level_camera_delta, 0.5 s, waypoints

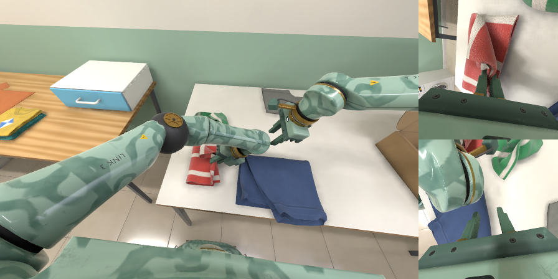R 230 383 318, -17 96 22, 8 -21 97, 39. L 20 524 297, -64 76 6, 76 65 -7, 7. Base. Head 6 51. Camera 563, 0 78 62, 100 0 0

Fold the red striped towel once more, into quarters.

R500501500 L502505499501501506498 B500500500 E500499
